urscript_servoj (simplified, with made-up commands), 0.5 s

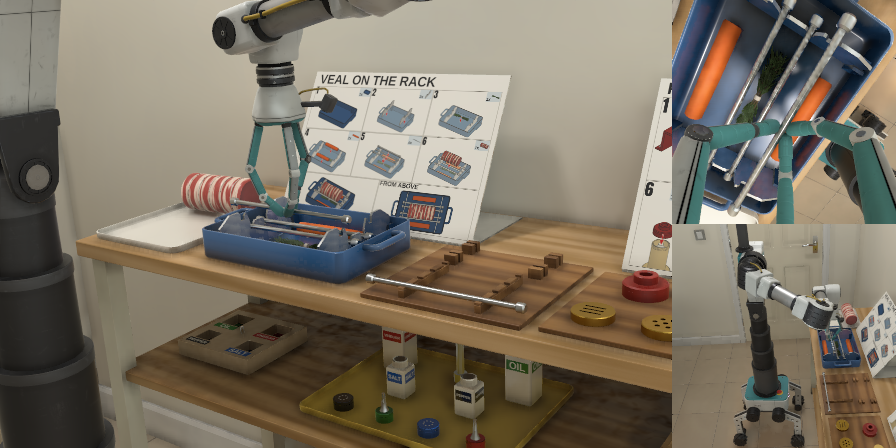R joints 82 42 -108 131 69 -77 -92, 410 -97 888, 0 0 -100, -100 -7 0, 5, tips 0 -11 199, 6 5 198, -6 5 198. Torso joints 440. Base. Camera -532 -1060 1251, 71 65 -28, 66 -75 -6
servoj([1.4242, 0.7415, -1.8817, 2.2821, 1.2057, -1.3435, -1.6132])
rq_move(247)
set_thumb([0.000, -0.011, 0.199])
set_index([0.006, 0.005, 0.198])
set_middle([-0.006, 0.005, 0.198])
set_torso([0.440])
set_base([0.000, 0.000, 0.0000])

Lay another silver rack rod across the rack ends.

servoj([1.4105, 0.7295, -1.8920, 2.2704, 1.1830, -1.3438, -1.6001])
rq_move(255)
set_thumb([0.000, -0.006, 0.198])
set_index([0.004, 0.002, 0.196])
set_middle([-0.003, 0.002, 0.197])
set_base([0.000, 0.000, 0.0001])
